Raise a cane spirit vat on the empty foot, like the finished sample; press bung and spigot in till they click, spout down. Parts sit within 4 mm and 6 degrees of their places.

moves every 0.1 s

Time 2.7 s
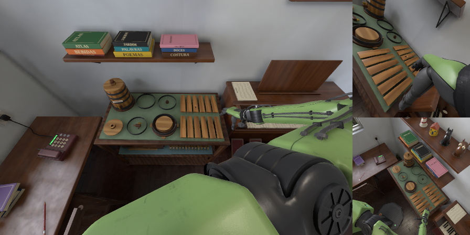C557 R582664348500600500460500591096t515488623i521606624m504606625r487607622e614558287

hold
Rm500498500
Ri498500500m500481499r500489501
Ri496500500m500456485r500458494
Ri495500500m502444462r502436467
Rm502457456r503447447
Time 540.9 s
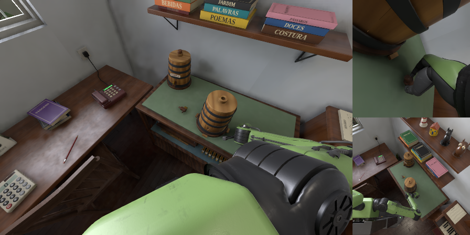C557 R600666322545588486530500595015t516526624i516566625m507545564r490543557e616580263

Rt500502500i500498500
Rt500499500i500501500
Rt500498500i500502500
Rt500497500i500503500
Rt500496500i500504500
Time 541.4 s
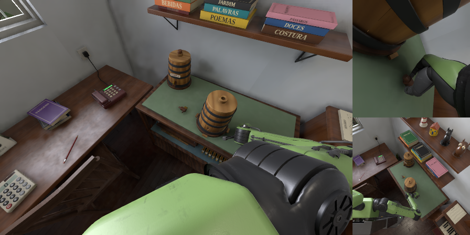C557 R600666322545588486530500595019t515524624i515569626m507545564r490543557e616580263

Rt500492500i500509500m500499505r500498504
Rm500499507r500498506
Rm500499507r500498507
Rm500500506r500499505
hold
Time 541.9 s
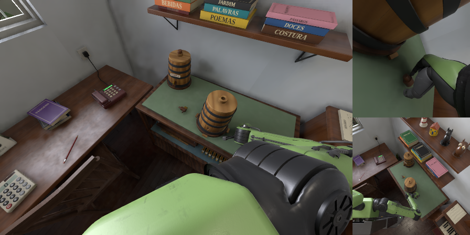C557 R600666322545588486530500595029t515516624i515577626m507543572r490540565e616580263

hold
Rr500500501
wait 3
R499499500m500500501
R499493500501500499500
R498487501502500498500
R495482501502499498500
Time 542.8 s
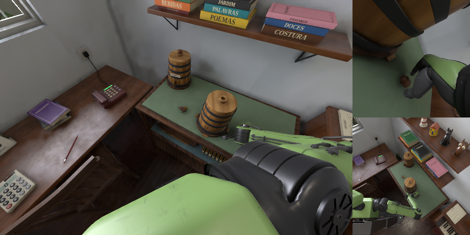C557 R600662322546588488530497595030t515516624i515577626m507544574r490540566e617577265

R493479500503499497500
R494483500502499498500
R496491500501499499500
R499496500
hold
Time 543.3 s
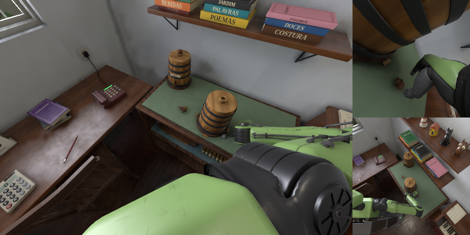C557 R598656323549587492528493596030t515516624i515577626m507544574r490540566e618569272

hold
hold
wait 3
R497497501502502501500
R494495502504504503500
R491493503506506505500
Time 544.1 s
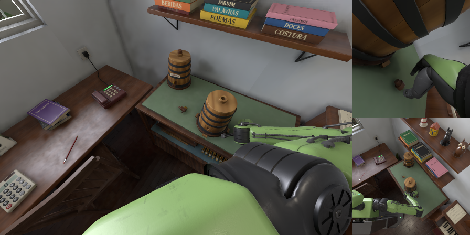C557 R596655323547588493531491595030t515516624i515577626m507544574r490540566e617570272

R489490504508508506500
R488489505510509507500
R488488506511509508500
R488489506511509509500
R488490507511509510500
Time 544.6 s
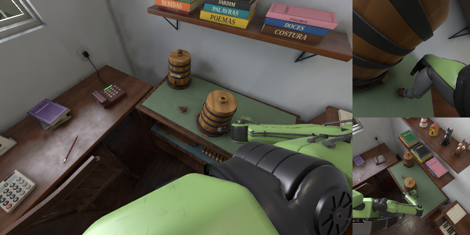C557 R589650326534594503548480585030t515516624i515577626m507544574r490540566e617569274

R489492509511508510500
R490494510510507510500
R491497511508506510500
R491499510506504509500
R494500508504501507500
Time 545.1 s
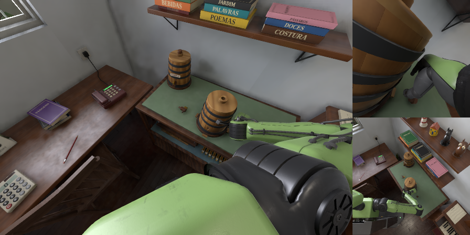C557 R583647332517597516562477575030t515516624i515577626m507544574r490540566e617570274

R497500506502500504500
R498501503501500502500
hold
hold
B499500500
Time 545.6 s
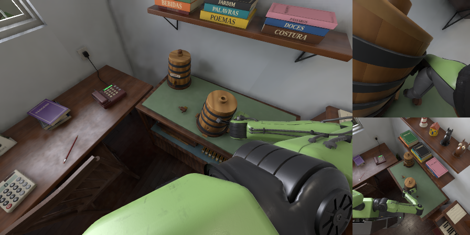C557 R582647334513597519563478574030t515516624i515577626m507544574r490540566e617569276

B492500500
B478500500
B463500500
B452500500
B446500500
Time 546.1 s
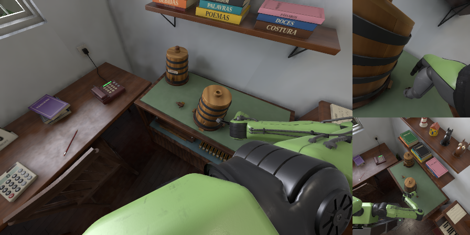C557 R582648334513597518563478574030t515516624i515577626m507544574r490540566e617569275

B445500500
B450500500
B458500500
B471500500
B486500500
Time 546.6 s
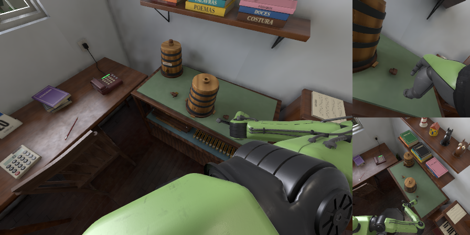C557 R582647334512597519563478574030t515516624i515577626m507544574r490540566e616569277

hold
hold
hold
hold
hold
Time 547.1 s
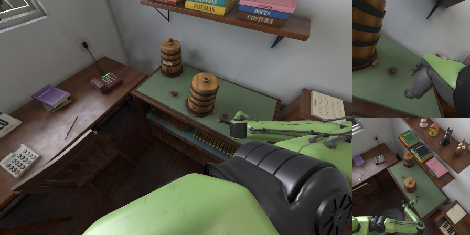C557 R582647334513597518563478574030t515516624i515577626m507544574r490540566e617569276

hold
hold
R498502505501500503500
R496503509502499506500
R493506516503497508500
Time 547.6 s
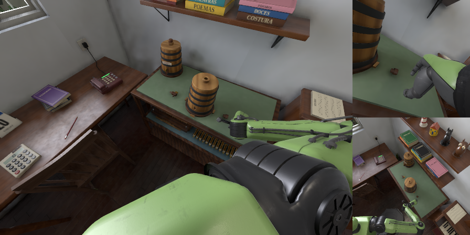C557 R581648336508598520564479574030t515516624i515577626m507544574r490540566e617568276

R491509522503495511500
R490511525503493513500
R490513526502491513500
R491513525502489513500
R494511524502488513500
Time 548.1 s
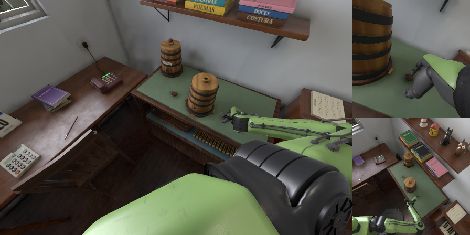C557 R575655349483596524556490582030t515516624i515577626m507544574r490540566e616571275

R497509522502488512500
R499508520502489512500
R503508517502489513500
R507506514503490513500
R511504511503491513500
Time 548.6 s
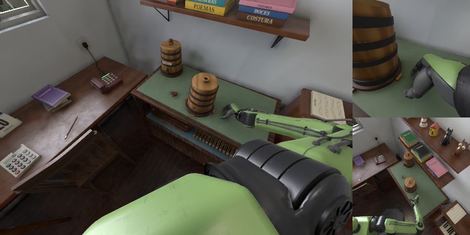C557 R575659359456587521539498592030t515516624i515577626m507544574r490540566e616573275

R515503508502492513500
R521502504501494513500
R525501499500495513500
R524499495499497511500
R521499493498498509500
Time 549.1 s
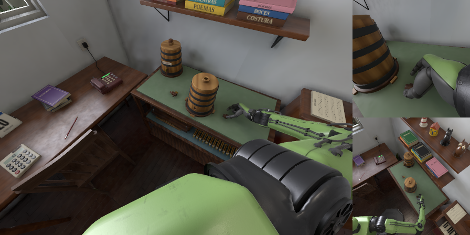C557 R586659359435574516528504596030t515516624i515578626m507544575r490540566e615576273

R515499493499499507500
R508499495499499504500
R503499498500500502500
hold
hold
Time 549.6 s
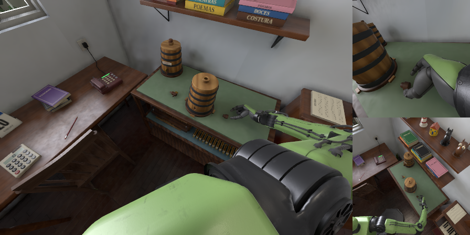C557 R590658357429569514526508596030t515516624i515578626m507544575r490540566e615577273

hold
hold
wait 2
R498504500502500499500
R496508500504501498500
R495511500505502497500
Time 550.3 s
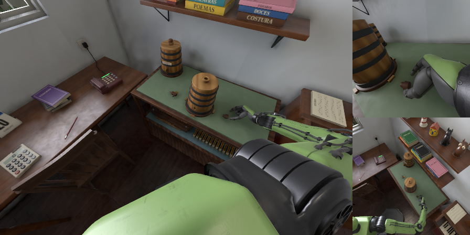C557 R589661357431570518528503596030t515516624i515578626m507544575r490540566e614580271

R494513500505503497500
R494512500504503498500
R495511500503503498500
R496508501502503499500
R496506501
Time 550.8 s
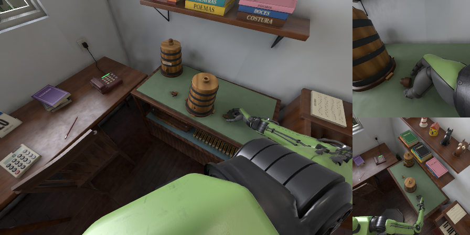C557 R587667358434571525533497594030t515516624i515578626m507544575r490540566e611588267

R497503501501501500500
hold
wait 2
Rt500505500i500494500
hold
Rt500505500i500494500
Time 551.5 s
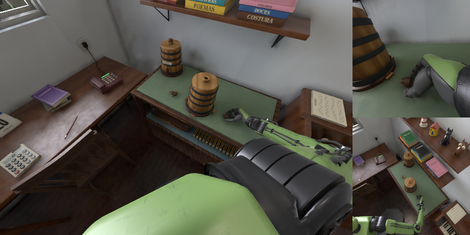C557 R586667358434571526533496594025t515519624i515573626m507544574r490540566e611589267

Rt500504500i500494500
R500499499t500504500i500494500
Rt500504500i500494500
Rt500504500i500494500
Rt499504500i500494500
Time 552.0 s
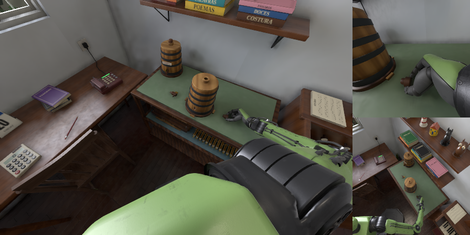C557 R587667358434571526533496594016t516524625i515566626m507544574r490540566e611590266

Rt500502500i500496499
Rt500508498i501490497m500500498r500500499
Rt501514496i502485495m500500497r500500497
Rt501517495i502484494
Rt501518496i503483495m500500497r500500497
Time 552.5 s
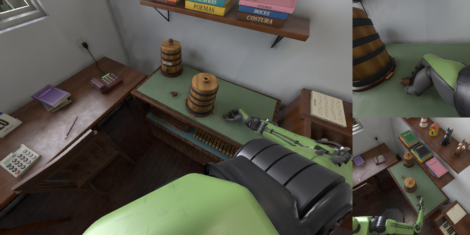C557 R587667358434571526533496594014t515525624i515564625m507544572r490540564e611590266

Rt501517496m500500497r500500497
Ri503484495m500500497
Rm500500497r500500497
hold
R500496500499499500500m500500497r500501497
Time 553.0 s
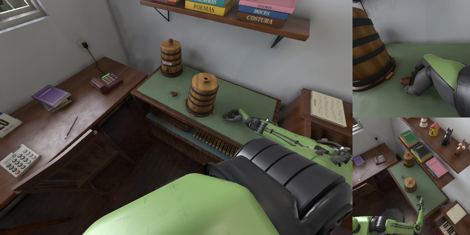C557 R587667358434571526533496594014t515525624i516564626m507544568r490540560e611590266

R500490501498498501500
R500483502497496502500m500500497r500501498
R500478502495493502500
R499478504497491500500m500501497r500501498
R497483508503490495500
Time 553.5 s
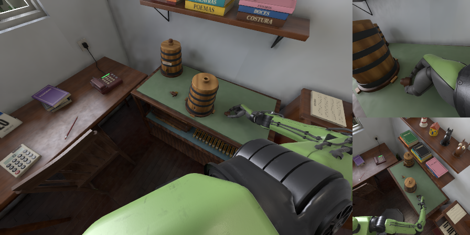C557 R586658359431571516524502597014t515525624i516564626m507544564r490542557e615578272

R496486510507489492500
R495485511508488491500
R495485511508487490500
R495484511509487489500
R495485511509488490500
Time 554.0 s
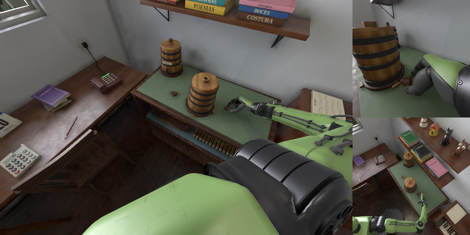C557 R585650365442581512500485599014t515525624i516564626m507545563r490542556e615572278

R495484511509488490500
R495484511509488490500
R495484511509489490500t503517496r500501500
R495485511509489490500
R495484511509489489500
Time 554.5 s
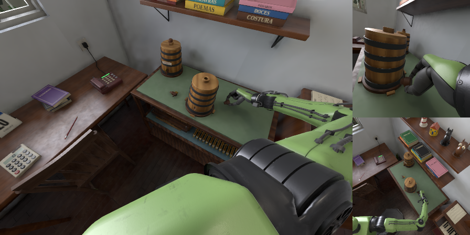C557 R582642371456588515474471592014t516525624i516564626m507545563r490543556e615566283

R495484511510488490500
R495483511510488490500
R494483511509489490500
R494483511510489490500
R493483511510489489500
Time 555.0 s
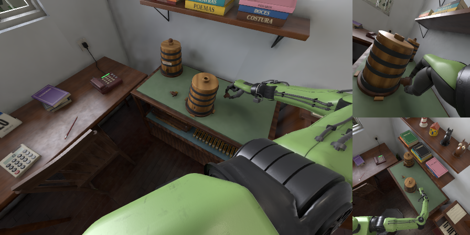C557 R580633378470592524448463577014t516525625i516564626m507545563r490543556e614559288

R493482511510489489500
R493481511510489490500
R492481511510490490500
R491481511510490489500
R491481511511490489500
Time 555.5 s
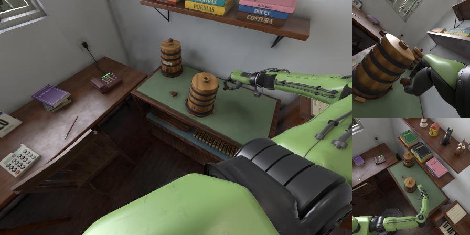C557 R577623384483591537426463557014t517525625i516564626m507545563r490543556e612552293

R491481511511490489500
R490481510511491489500
R489481510510491489500
R489482509510490489500
R488482508510490489500
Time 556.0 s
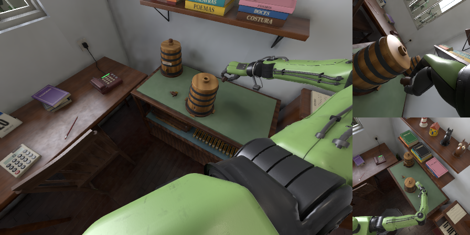C557 R572613391494585552411472535014t517525625i516564626m507545563r490543556e610544297

R486482507510490489500
R484484505510489489500
R481485502510489490500
R477486499508488490500t500517496
R473488495507486490500
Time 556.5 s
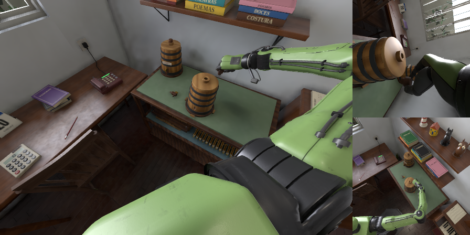C557 R562603394497575566401487511014t516525625i516564626m507545563r490543556e606536300

R470491490506486492500
R469495486504486494500
R472498484502487495500
R477501484501489497500
R483502487500492498500
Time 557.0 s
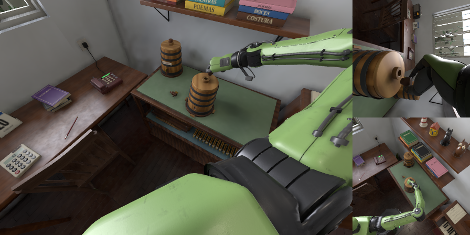C557 R546601387489571570401499486014t516525625i516564626m507545563r490543556e603529303

R489502491499496499500
R495501495499498500500
R498500498
hold
R500500500
hold
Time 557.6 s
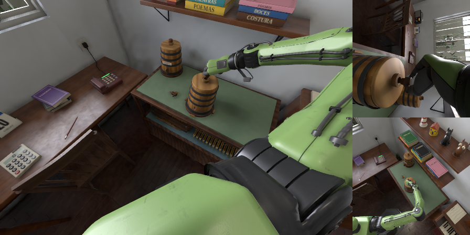C557 R543602384487572568402500482014t516525625i516564626m507545563r490543556e602528303

hold
hold
Rt502517495
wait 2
R499500500501500500500
R499502500502502500500
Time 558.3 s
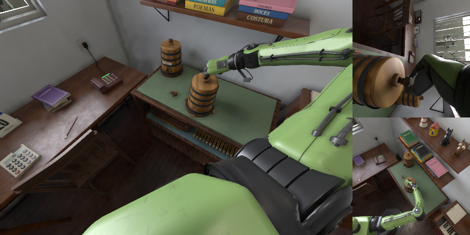C557 R543602384487571569402500482014t516526624i516564626m507545563r490543556e602529303

R499503499502503501500
R498503499502503501500
R498502499
R498501499501502500500
R498502500501503500500
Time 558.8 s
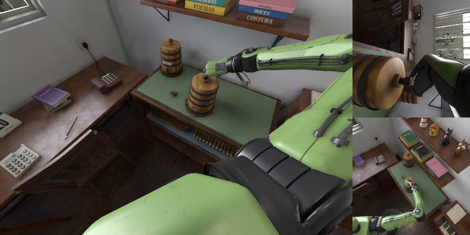C557 R542603384490569572401499487014t516526624i516564626m507545563r490543556e604531302

R499503500501505500500
R499504500500507500500
R498504500500511500500
R498503500500510500500
R499502499500505500500
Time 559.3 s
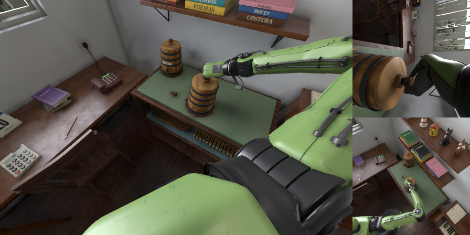C557 R542605384501569573400499502014t516526624i516564626m507545563r490543556e604531302

R500502499500502500500
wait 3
Rt502508498i501492498
Rt501500500i500499500
Rt500499500i500501500
Rt500497500i500503500
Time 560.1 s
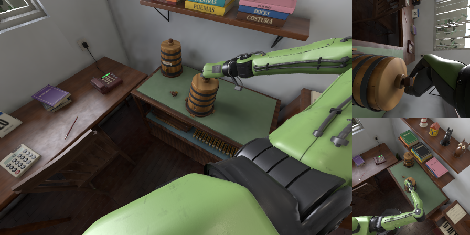C557 R542605384502569573400499503017t515524624i516566626m507545563r490543556e604531302

Rt500497500i500504500
Rt500492500i500510500m500499503r500499502
R500500500t500494500m500499507r500498506
Rt500497500i500506499m500498507r500498507
Rm499499507r500498507
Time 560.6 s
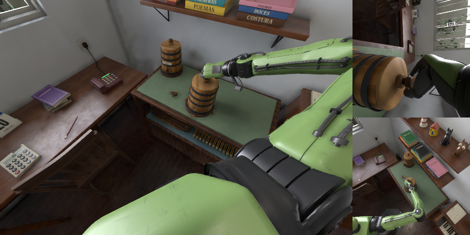C557 R543605384502569573400499503027t515517624i516575626m507543569r490541562e604532302

Rm499500505r500499505
hold
Rm500501502
Rr500500501
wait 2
R500499500499499501500
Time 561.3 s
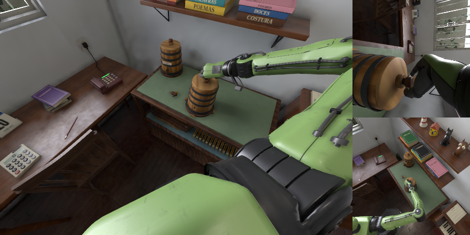C557 R543606384502569573400499503027t515518624i516576625m506544574r490540566e604532302

R500497500498497503500
R501496501498496504500
R501494501497495504500
R502491500496494505500
R502488500496493505500
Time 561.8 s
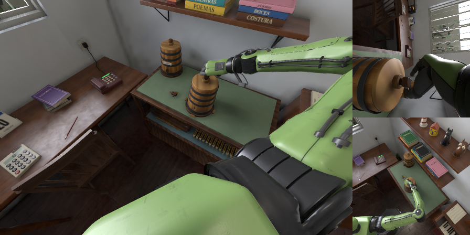C557 R543603384491572569400492495027t515518624i516576625m506544574r490540566e605532301

R501486500495493505500
R501486501496494503500
R500487501497496502500
R500490500498498501500
R500496500499499500500
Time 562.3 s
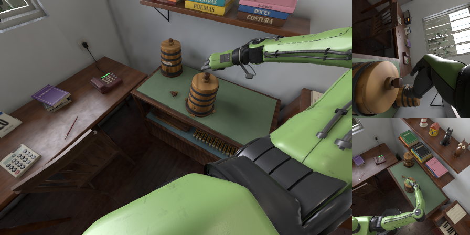C557 R543596384481576563402486487027t515518624i516576625m506544574r490540566e604529301

hold
hold
hold
Rt504502500i499504500m500500501
Rt529517498i500520499m499499515r500499507
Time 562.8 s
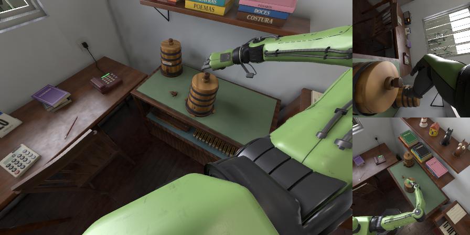C557 R543596384481576562402486486027t516518624i515576625m506544574r490540566e604529301

Rt549538486i504542492m498528546r498508533
Rt549557469i507553481m498581545r495550553
Rt522565456i509546475m499603516r492594532
Rt493555460i508526481m500580487r492596499
Rt489530477i505511489r498561477
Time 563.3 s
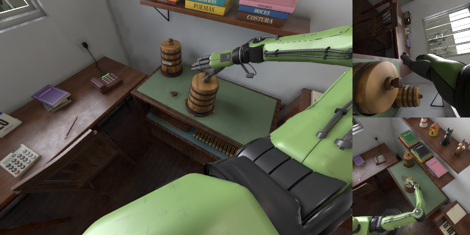C557 R543596384481576562402486486034t569591583i524639602m504640615r482623615e604529301

Rt487513491i503505494m500510491
Rt493503499m500507493r501506494
R501499501500502501500t495502500
R502499503501504502500
R504500506503507504500
